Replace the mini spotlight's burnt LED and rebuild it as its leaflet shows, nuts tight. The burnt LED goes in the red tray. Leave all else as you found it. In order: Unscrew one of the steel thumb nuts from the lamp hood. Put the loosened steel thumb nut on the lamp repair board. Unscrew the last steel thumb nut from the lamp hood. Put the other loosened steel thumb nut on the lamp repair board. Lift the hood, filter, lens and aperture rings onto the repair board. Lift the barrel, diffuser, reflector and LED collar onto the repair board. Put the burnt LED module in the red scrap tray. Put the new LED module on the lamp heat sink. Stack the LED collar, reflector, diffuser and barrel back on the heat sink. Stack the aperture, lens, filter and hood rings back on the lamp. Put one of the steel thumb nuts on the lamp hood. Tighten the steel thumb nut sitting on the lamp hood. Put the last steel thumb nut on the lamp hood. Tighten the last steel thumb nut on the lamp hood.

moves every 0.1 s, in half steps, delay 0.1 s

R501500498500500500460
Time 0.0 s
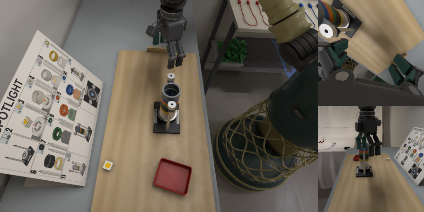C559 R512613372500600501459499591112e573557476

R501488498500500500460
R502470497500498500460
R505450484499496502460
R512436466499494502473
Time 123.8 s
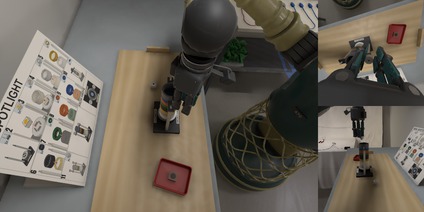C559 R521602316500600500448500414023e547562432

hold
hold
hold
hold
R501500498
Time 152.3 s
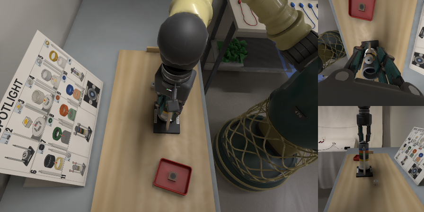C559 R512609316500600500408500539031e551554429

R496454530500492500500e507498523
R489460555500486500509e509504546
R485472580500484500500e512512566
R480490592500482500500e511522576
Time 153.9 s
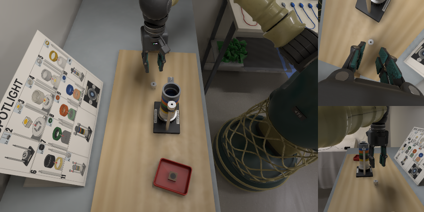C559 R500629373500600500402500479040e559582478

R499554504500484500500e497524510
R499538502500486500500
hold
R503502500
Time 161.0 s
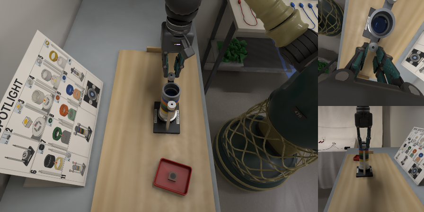C559 R515609352499600499400499504023e559565464

R516502493500598497500e516468493
R516502490500600497500e517466491
R513502487500592497507e516468487
R507502491500558497500e509480489
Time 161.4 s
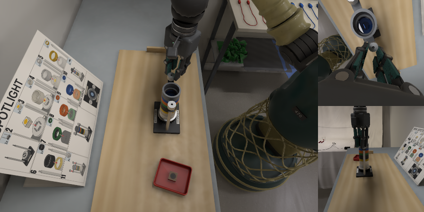C559 R519609350499600500431499572023e563557462

R504502498500512497510e500498497
R498502506501460498506
R491500511500420500500e484530510
R487500510500402500500e480538512
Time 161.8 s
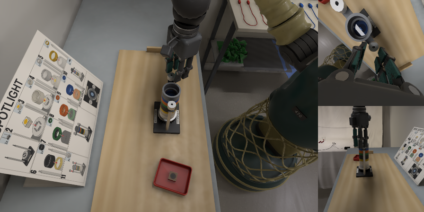C559 R519609350500600500440499580032e563556462

R485500509500400500500e481534508
R485500503500400500500e482530503
R484500500500400500500e483528499
R484500497502402501500e483526496
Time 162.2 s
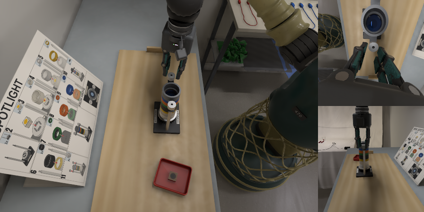C559 R516609352500600500401500517030e559564464

R484500495500400503500e481526495
R486500492499400502500e482522493
R488500490500402500500e483520489
R489500488500408500497e484518488
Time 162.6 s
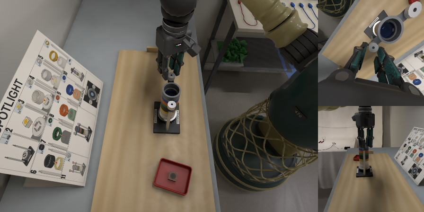C559 R512609351500600500417500444030e555569462

R495500491500442500500e489512491
R500498497500488500489
R506500505500540500500
R511500509500580500500e516484512
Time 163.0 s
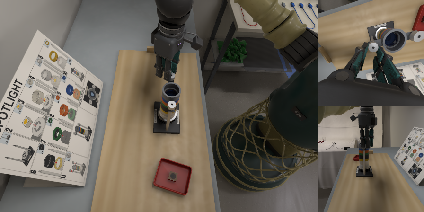C559 R511609350500600500447500415024e553571461

R515500510500598500500e516484512
R517500508501600498500e518478509
R519500505501600498500e518476507
R520500501501600498500e517476504
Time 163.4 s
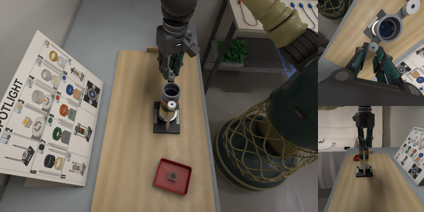C559 R513609352500600499406499467024e556567463

R520500498501598498500e517472498
R518500494501598498500e517470495
R517500491500598497500e516468493
R514500488500600497500e516468490
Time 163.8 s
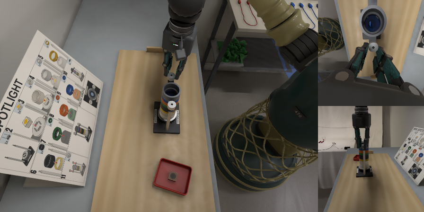C559 R517609352499600500409499541024e560561463

R513500487500592497507e516468487
R507500491500556497500e510480490
R502500497498512499510e501496498
R498500506500460500506
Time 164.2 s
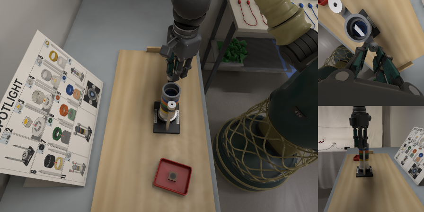C559 R519609350499600500450499587024e564555461

R491500511500420500500e484532510
R487502510500402500500e478540511
R485500509500400500500e481534508
R486498504500400500500e482530503
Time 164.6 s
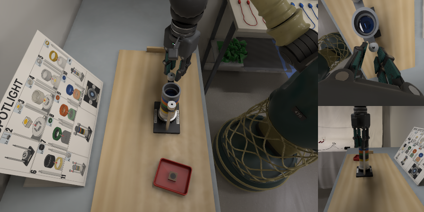C559 R518609351500600500415500553030e561560463

R484498500500400500500e480530499
R483500499502402501500e483526496
R484500495500402503500e482524493
R486500492500400500500e482522491
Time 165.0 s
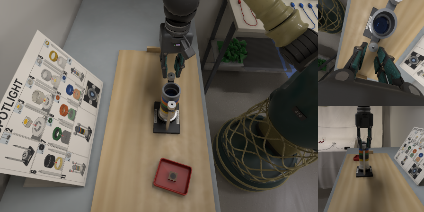C559 R514609352500600500402500479030e557567463

R488500490500400500500e483518489
R489500488499406502497e483518489
R495500491499442502500e489512491
R500500497500488500488e497504498
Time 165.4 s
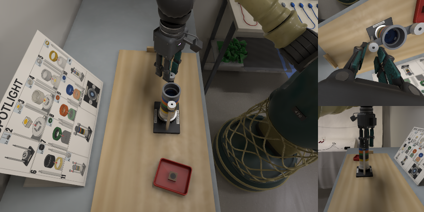C559 R511609350500600500442500418029e553571461

R506500505500540500500
R511498509500582500500e515482510
R515498510501598498500e517480511
R517498508501600498493e518478509
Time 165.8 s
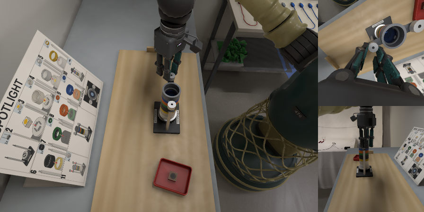C559 R512609351500600499425499434024e554570462

R519498505501600498504e518476507
R519498502501598498500e517476504
R520498498501598498500e518472499
R518498494501598498500e517470495
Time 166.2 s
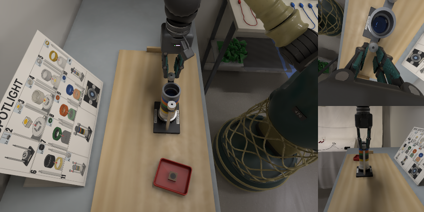C559 R515609352499600500400499504024e558565464

R517498491500600497500e516468493
R516498490500600497500e517466491
R513498487500592497500e516468487
R507498491498556499500e509480492
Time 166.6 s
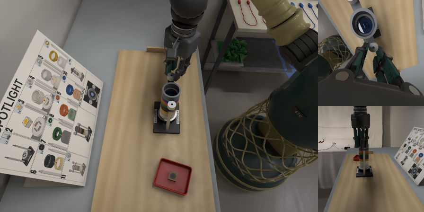C559 R519609350499600500431499572024e562558462

R504498495500520500500e504494498
R503498500
hold
R502498501500490500510
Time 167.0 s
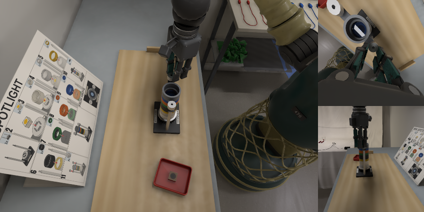C559 R519609349500600500452500588024e563555461

R498498506500456500506
R493498509500420500500e484530513
R487500510500402500500e480536512
R485500509500400500500e481534508
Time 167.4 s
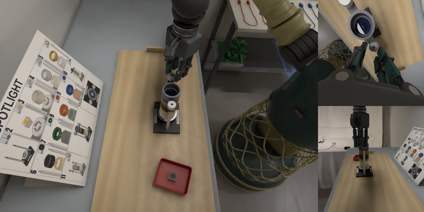C559 R519609351500600500427500568030e562559463

R485498506500400500500e482532503
R484498500500400500500e483528499
R484500497502400501500e483526496
R484500495500400503500e482524493
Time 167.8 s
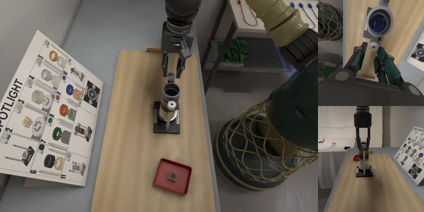C559 R515609352500600500400500498030e558566463

R485500493499400502500e482522493
R486500489500400500500e480522489
R490500487500408500497e483518486
R495500491500444500500e491510493
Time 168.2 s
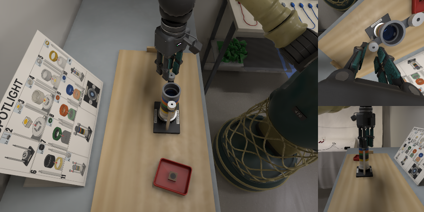C559 R512609351500600500429500429030e554571462

R501498498499488502488
R506498505500540500500
R511498509500580500500e515484510
R515498510500596500500e517482511
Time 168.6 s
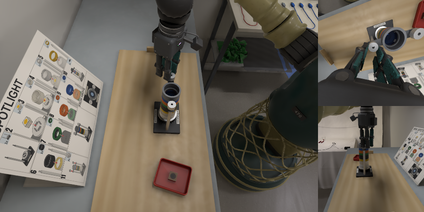C559 R511609350500600500438500422024e553571461

R517498508501600498493e518478509
R519498505501600498504e518476507
R520498501501600498500e516474503
R520498498500600497500e517472498
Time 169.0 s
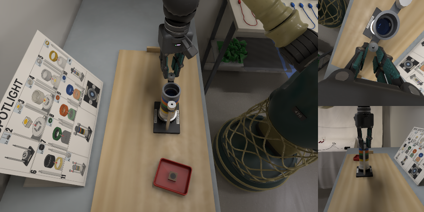C559 R514609352499600500401499485024e557567464

R518498494500600497500e517470495
R517498491500598497500e516470493
R514498488500598497500e516468490
R513498487500592497507e516468487
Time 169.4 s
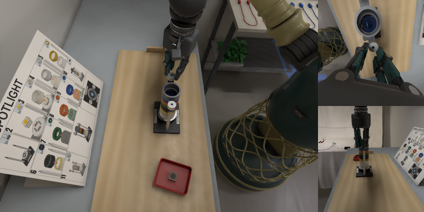C559 R518609351499600500418499557024e561560463

R507500491498556499500e509480492
R502498497500514500510e503496500
R498498506500460500506
R491500511500418500500e484532513
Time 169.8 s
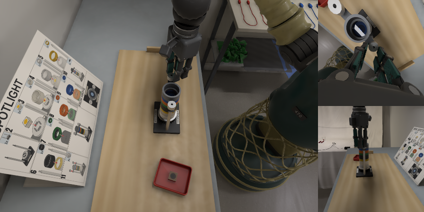C559 R519609350500600501450499586033e563555461

R487502510500402500500e480538512
R487502507500402500500e481534508
R485498503500402500500e483530505
R483498502500400500500e483528499
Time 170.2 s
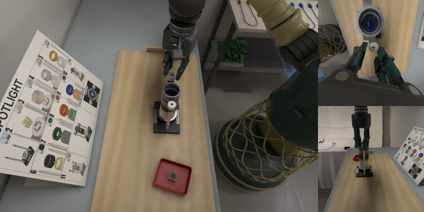C559 R517609352500600500407500535030e560563463

R483500499500400500500e483526496
R484500495500402500500e481524495
R486500492499400502500e481524492
R488500490500400503500e483520489
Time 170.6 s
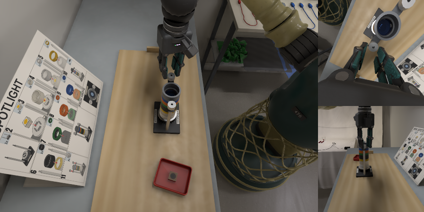C559 R513609352500600500408500461030e556568463

R490500490500408503497e484518488
R495500491500444500500
R500500497500488500490
R506498505500540500500
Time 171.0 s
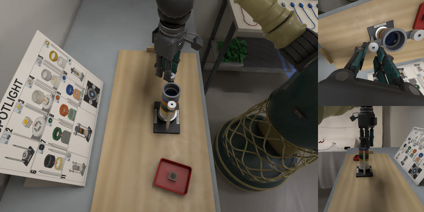C559 R511609350500600500448500415027e552572461

R512498510500580500500e514484511
R515498510500596500500e516482512
R518498507500600500493e518478509
R517498504500600500504e519476508
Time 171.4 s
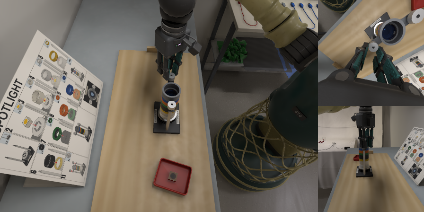C559 R512609351500600500414500449024e555569463

R520498501501600498500e517476504
R520498498500600497500e517472501
R518498494500600497500e518470497
R517498491500600497500e516470493
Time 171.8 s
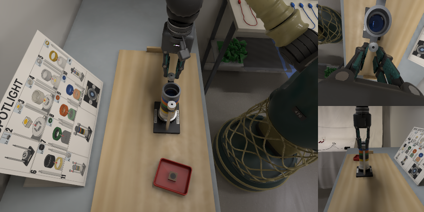C559 R516609352499600500403499523024e559564464

R514498488498600499500e517468491
R513498487500590500507e514468488
R507498491500556500500
R502498497498512499510
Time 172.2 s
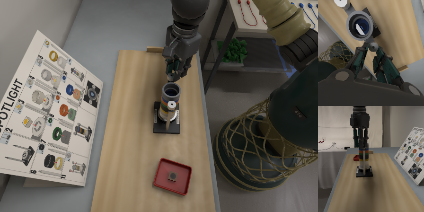C559 R519609350499600501444499583024e563557462

R496498505498460499506
R491500511500420500500e486530512
R487502510500404500500e481536511
R487500507500400500500e482534506
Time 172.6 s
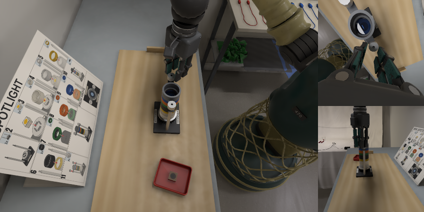C559 R519609351500600500426500568030e562559463

R483498505500400503500e482530503
R483500502500400503500e482528501
R484500497500400500500e483526496
R485500496500402500500e482524493
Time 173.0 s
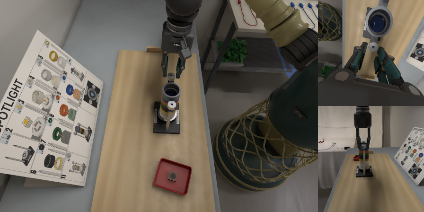C559 R515609352499600500400499498030e558566464

R485500493500402500500e482522491
R488500490502400501500e482520488
R490500487500408503500e484518488
R495500491499444502500e491510493
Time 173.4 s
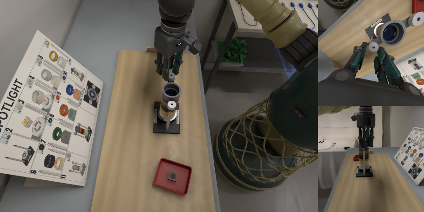C559 R512609351500600500429500430030e554571462

R500500497500480500500
hold
hold
R505498504500544500487
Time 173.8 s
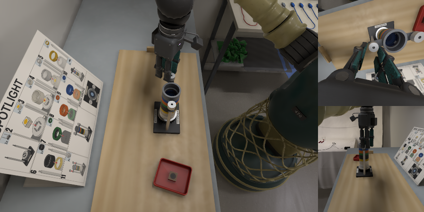C559 R511609350500600500449500414030e552572461

R511498509500586500500e514484511
R515498510500598500500e516484512
R518498507500598500500e517482511
R519498505500600500500e519478508
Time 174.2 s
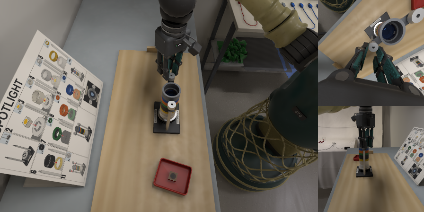C559 R512609351499600500414500449024e555569462

R520500501498600499500e519474505
R518498497500598497500e517472501
R518498494500598497500e517470495
R517498491500600497500e516470493
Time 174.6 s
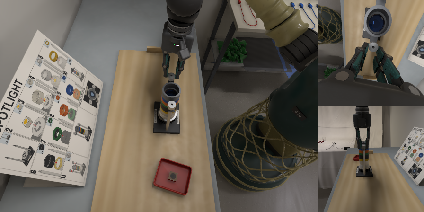C559 R516609352499600500403499523024e559564464

R514498488500600497500e516468490
R513500487498592499507e514470488
R507500491500556500500
R502498497498512499510
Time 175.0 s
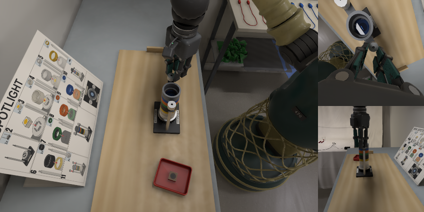C559 R519609350499600500444499583024e563557462

R496498505498460499506
R491500511500420500500e484530510
R487500510500404500500e480538509
R487500507500400500500e481534508
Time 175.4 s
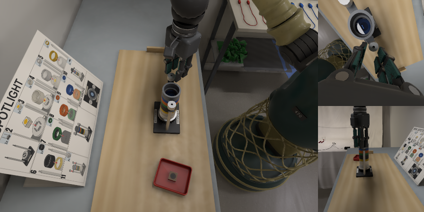C559 R519609351500600500427500568030e562559463

R485498506502400501500e482530503
R483498502502400501500e483528499
R483500496500400500500e483526496
R484500495500402500500e483524496
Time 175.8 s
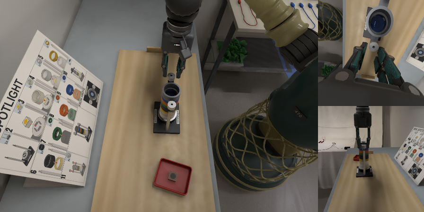C559 R515609352500600500400500498030e557566463

R486500492499400502500e482522493
R488500490499400502500e483520489
R490500490500408500497e484518488
R495500491500442500500
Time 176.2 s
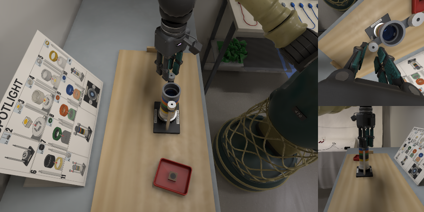C559 R512609351500600500429500430030e554571462

R500500497500488500487
R506498505499540502500
R512498510500580500500e514484511
R515498510500598500500e515482510
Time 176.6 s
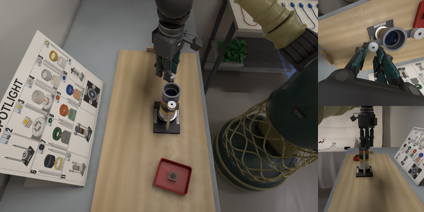C559 R511609350500600500438500422024e553571461

R518498507501600498500e518478509
R517498504501600498500e518478507
R520498501501600498500e517476504
R520498498501600498500e517472501
